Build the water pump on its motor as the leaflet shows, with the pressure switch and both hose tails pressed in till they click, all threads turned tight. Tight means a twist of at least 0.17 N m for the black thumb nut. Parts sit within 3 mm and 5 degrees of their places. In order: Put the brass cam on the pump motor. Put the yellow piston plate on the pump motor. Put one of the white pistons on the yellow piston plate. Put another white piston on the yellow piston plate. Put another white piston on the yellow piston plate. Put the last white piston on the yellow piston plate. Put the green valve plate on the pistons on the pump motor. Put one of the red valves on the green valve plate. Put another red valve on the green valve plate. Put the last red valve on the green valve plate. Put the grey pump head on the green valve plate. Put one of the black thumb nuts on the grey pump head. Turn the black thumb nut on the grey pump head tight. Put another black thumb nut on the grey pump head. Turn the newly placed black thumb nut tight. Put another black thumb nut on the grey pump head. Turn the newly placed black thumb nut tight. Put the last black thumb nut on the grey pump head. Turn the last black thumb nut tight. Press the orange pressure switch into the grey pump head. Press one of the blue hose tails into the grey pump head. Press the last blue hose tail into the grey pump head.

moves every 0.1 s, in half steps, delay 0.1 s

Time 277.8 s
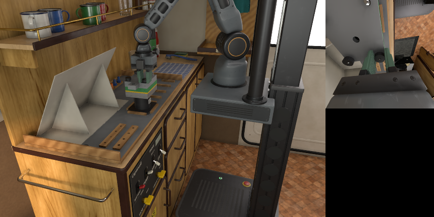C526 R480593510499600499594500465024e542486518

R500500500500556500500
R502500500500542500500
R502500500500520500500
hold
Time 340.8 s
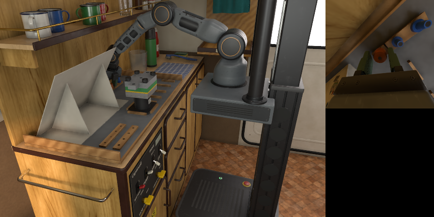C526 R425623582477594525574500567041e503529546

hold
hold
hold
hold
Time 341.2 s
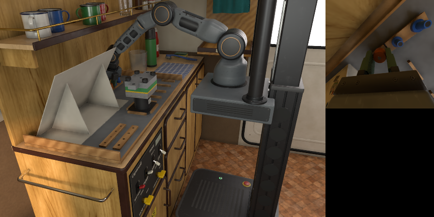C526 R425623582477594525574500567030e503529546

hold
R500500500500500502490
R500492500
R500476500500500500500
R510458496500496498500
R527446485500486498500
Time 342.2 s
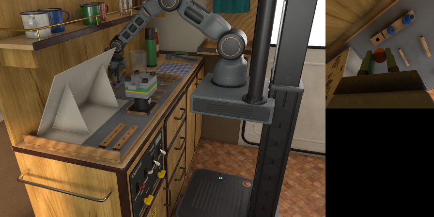C526 R434609577474594521564500577030e512512543

R568442455498466496500
R564444447498466498500
R557446437500466498500
R551448430500466500500
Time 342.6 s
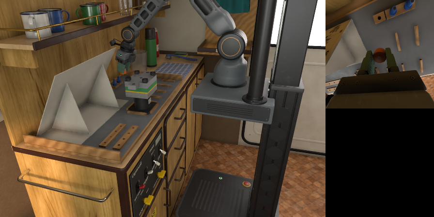C526 R449597567470594514543500590030e526497538

R547448426500466500500
R545450424498468500500
R544454422498468500500
R546462418500470502500
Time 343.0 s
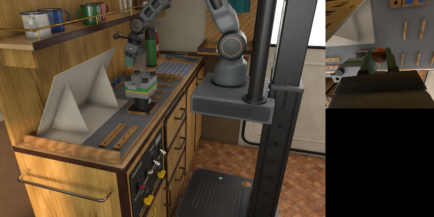C526 R459586552467594506519500598030e540487531

R546476416500474502500
R548494414500482500500
R542506422498486500500
R535510436498490500500
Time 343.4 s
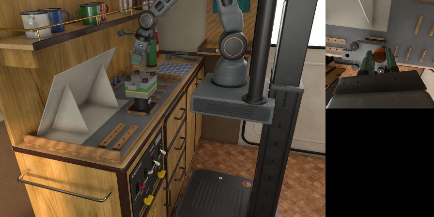C526 R469580534465594501501500600030e553482525

R522508459
R509504482500498500500
hold
hold
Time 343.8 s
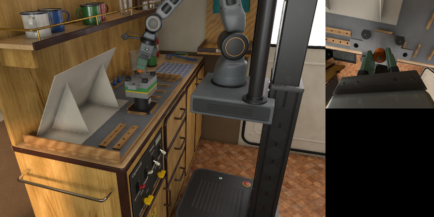C526 R474582524465594499497500600030e556481523

hold
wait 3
R500512500
R500524500
R500526500
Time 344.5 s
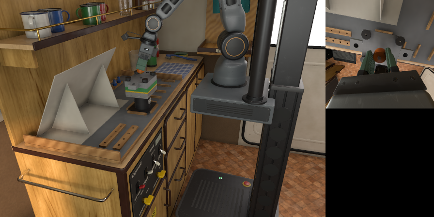C526 R474583524465594499496500600030e556481523

R500520500
R500514500
R500510500
hold
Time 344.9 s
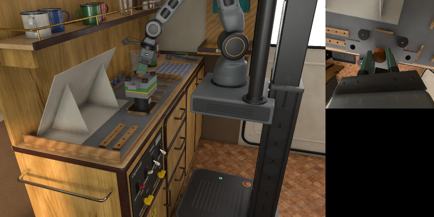C526 R474588524465594499496500600030e552482523

hold
R500500502
hold
hold
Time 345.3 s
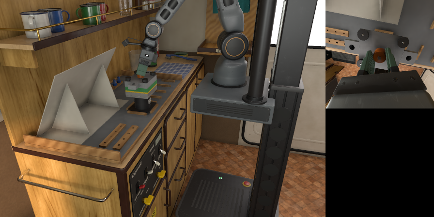C526 R474588524465594499496500600030e552482523

R500508500
R500516500
R500518500
R500524500
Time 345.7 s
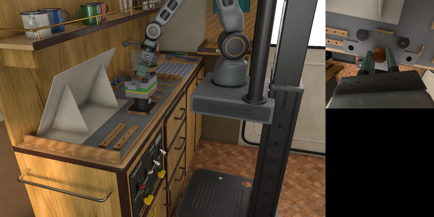C526 R474589525465594499496500600030e551483523

R502532500
R502540500
hold
hold
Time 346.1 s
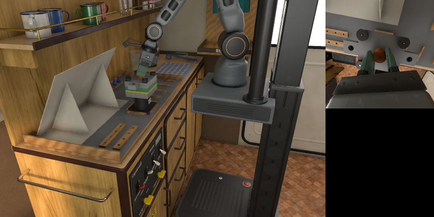C526 R474590524463593499497500600030e550483523

R502538500
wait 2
R502528500
R502516500
R502506500
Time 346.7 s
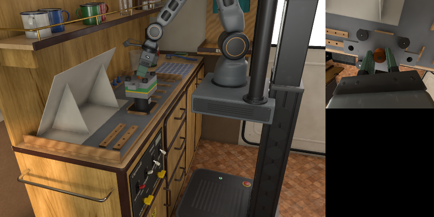C526 R474590525462593499497500600030e551483523

R502498500
R500494500
hold
hold
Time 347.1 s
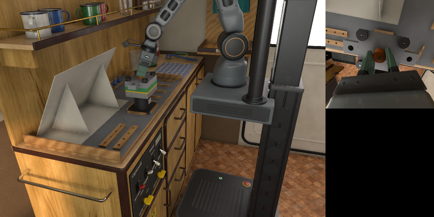C526 R474590525465594499497500600030e551483523

R500494500500500500511
hold
hold
hold
hold
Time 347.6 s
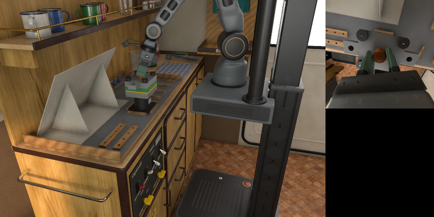C526 R474589524465594499497500600037e551483523

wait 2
R502502500
R502500500
R500488500
R500476500
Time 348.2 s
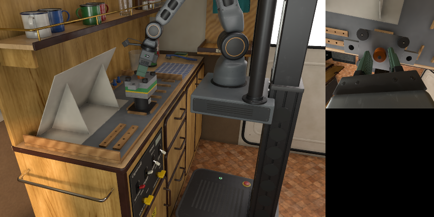C526 R474589524465594499497500600041e551482523

R500472500
R500474500
R500486500
hold
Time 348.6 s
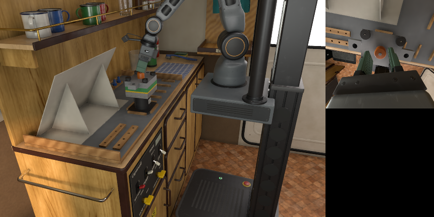C526 R474583524465594499497500600041e556482523

hold
R489496523500510500481
R476494547500520498500
R461496570498528498500
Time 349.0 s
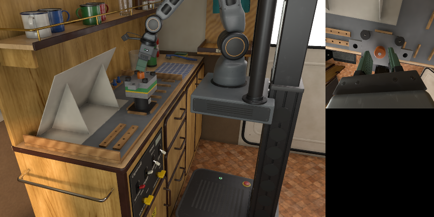C526 R473583526465594500499500600041e555482523

R454502582500532498500
R450512586500528500500
R448522584500524500500
R446534583500520500500
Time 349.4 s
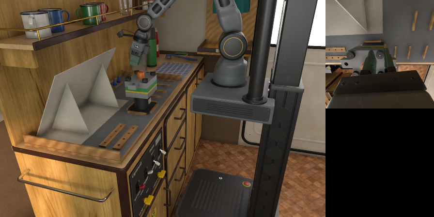C526 R464583542467594506520501598022e546484527

R446540579502514500500
R447544576502512502500
R447546576502512502500
R447546576500510502500
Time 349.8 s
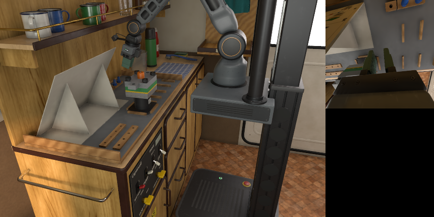C526 R453591560468594510531501595022e532492535

R445546577500510502500
R447546574502510502500
R447546574502510500500
R447546574502510500500
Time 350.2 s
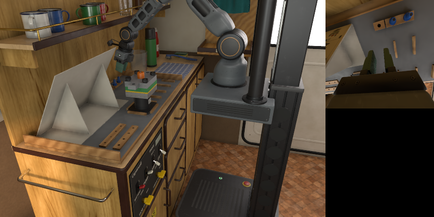C526 R442601576468594513539501592022e520503544

R447544572500510502500
R457538560500510502500
R468528546
R483514525502504502500
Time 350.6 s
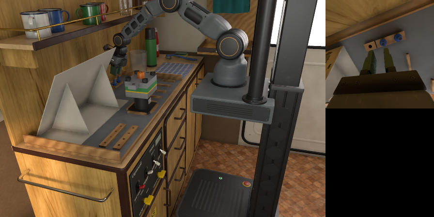C526 R432610591469594515546501589022e511518552

R494504508
hold
hold
hold
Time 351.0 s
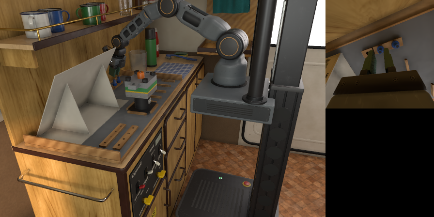C526 R429612594469594516547500588022e510522553

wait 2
R498518500
R498536500
R500544500
R500540500
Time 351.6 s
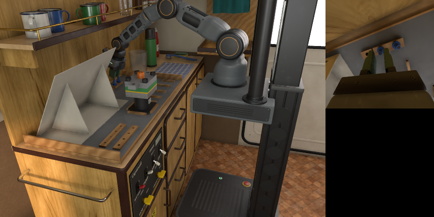C526 R429615594469594516547500588022e509524554

R500532500
R500524500
R500514500
hold
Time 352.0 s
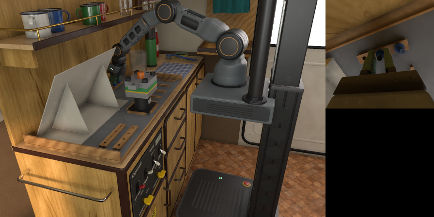C526 R429622594469594516547500588022e507528555

hold
hold
R500498500500500498485
hold
hold
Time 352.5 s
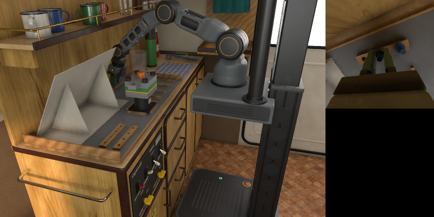C526 R429623594469594516547500588022e507529555

R500500500
hold
hold
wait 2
R500492500
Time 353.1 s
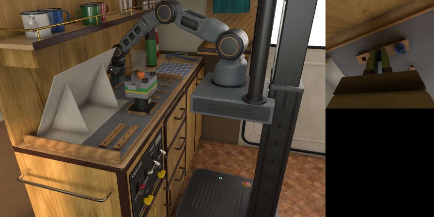C526 R429623594470594516547500588012e507529555

R500476500
R507458488500498500500
R523446467500494500500
R536442446500490500500
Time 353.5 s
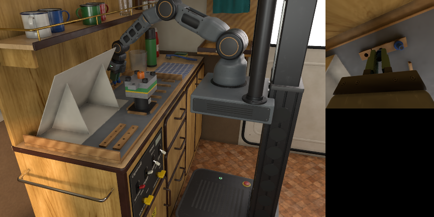C526 R430617593469594516546500589012e508525554

R545444432498488498500
R549446424498486498500
R550446422500486498500
R550448422500486498500
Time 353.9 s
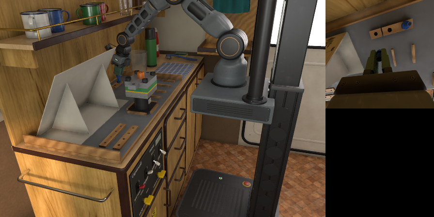C526 R440605578468594513538500593012e516508546

R548448420498484498500
R548450418498484498500
R546452416500482498500
R544454414500480498500
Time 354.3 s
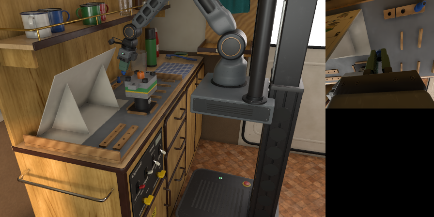C526 R450594560468594509527500596012e527495537

R540456412498478498500
R538458408498478500500
R536460406498476500500
R534468402500474500500
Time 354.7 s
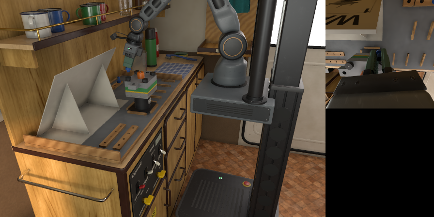C526 R458584541466594504512500599012e540487529

R531476400500474500500
R529486397498474500500
R527496397498472500500
R522504405498474500500
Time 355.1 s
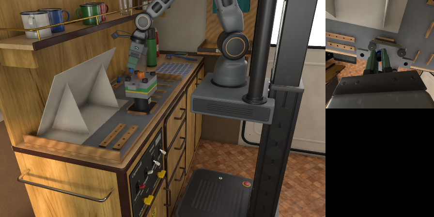C526 R465580520466594497492500600012e549483523

R514508421500480502500
R510508448500486502500
hold
R500500496
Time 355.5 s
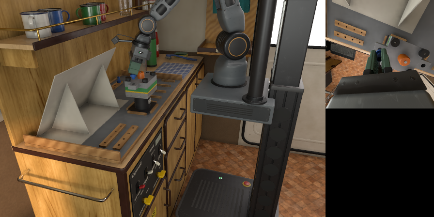C526 R468581505466594493479499598012e551483519

hold
hold
R500500500
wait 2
R498514500
R498528500
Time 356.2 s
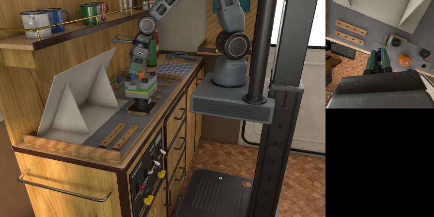C526 R468581505466594493479500598012e551483519

R498528500
R500520500
R500514500
R500512500
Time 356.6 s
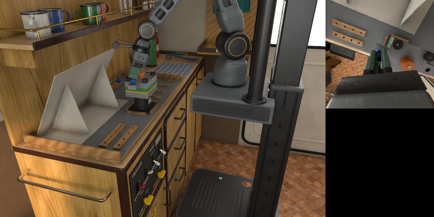C526 R467586505466594493479500598012e547484519

R500508500
hold
hold
hold
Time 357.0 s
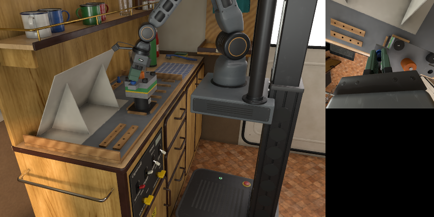C526 R467588505466594493479500598012e546484518

R500508500
R500516500
R500518500
R500526500
R500534500
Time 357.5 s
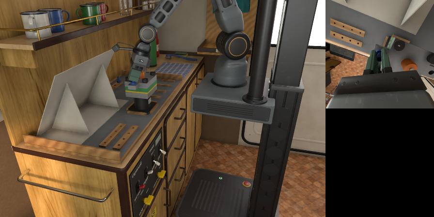C526 R467589505465593493479500598012e545484518

R500540500500500496500
R500540500
hold
hold
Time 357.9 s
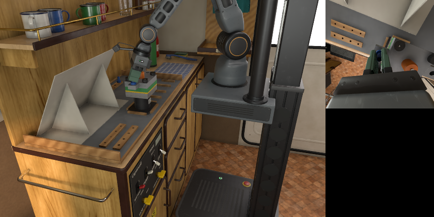C526 R467589505464593492479500598012e545485518

R502528500
R502518500
R502506500
R502496500
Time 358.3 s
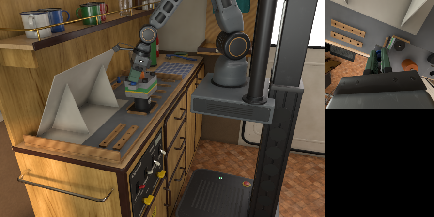C526 R467589505464593492479500598012e545485518

R500494500
hold
hold
R500494500500500500510
hold
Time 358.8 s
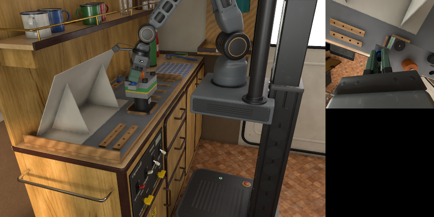C526 R467589505466594493479500598012e545485518

hold
hold
hold
hold
hold
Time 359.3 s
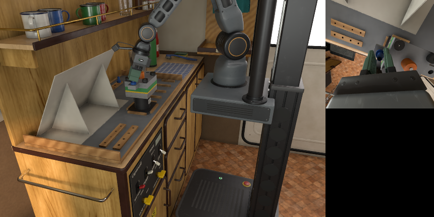C526 R467588505466594493479500598022e546484518

hold
R500486500
R500460500
R499448514500506500500
R496458540500518498500
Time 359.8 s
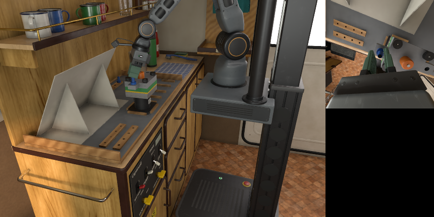C526 R467583505466594493480500598022e548483519

R489478567500530498500
R486494587500538498500
R482506597500538498500
R477516599500532498500
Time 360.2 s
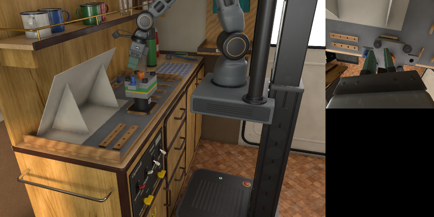C526 R465579521466594500502501600022e551483521

R470524597502524498500
R466532594502520500500
R464536592502516500500
R464538590500512500500
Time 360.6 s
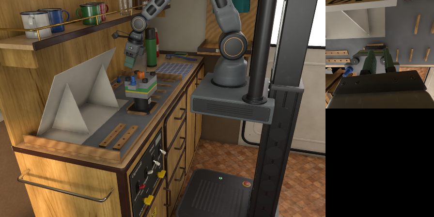C526 R459584541468594506520501598022e543485526

R464538590500510502500
R462540590502512502500
R462540590502512502500
R462540590502512502500
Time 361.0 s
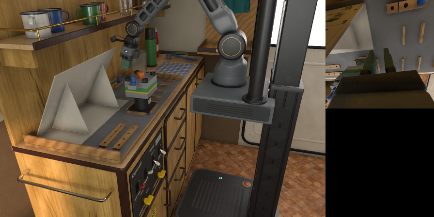C526 R452592561468594509529500596022e532492534

R462538590500510502500
R462538590500510500500
R462540590502512500500
R462540588502512502500
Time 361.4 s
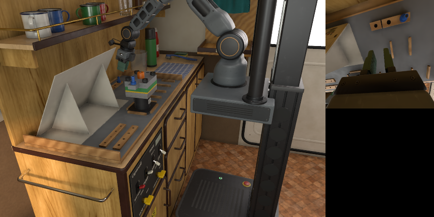C526 R444600580469594512536501593022e522502544

R462538588502510502500
R462538588500510502500
R466536580500510502500
R473530563502508502500
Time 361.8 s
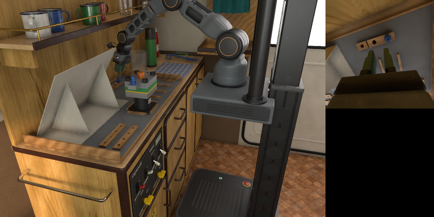C526 R436608599469594514544501590022e515515554

R482518541502506500500
R493508518
R498502504
hold
